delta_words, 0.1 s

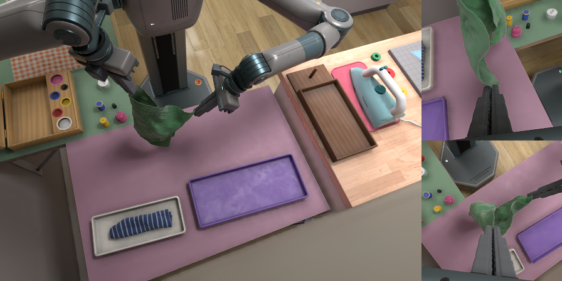R -177 596 375, 14 98 11, 92 -9 -38, 2. L 4 796 415, -59 80 -11, -15 2 99, 2. Base. Camera 1019, 5 93 36, 100 -6 0

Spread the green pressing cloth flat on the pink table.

R left 23 down 23 away 26 tipnear 1 ccw 23 tipright 5 open 1 L right 18 up 26 away 48 tipaway 2 cw 6 tipright 8 close 2 B500500500
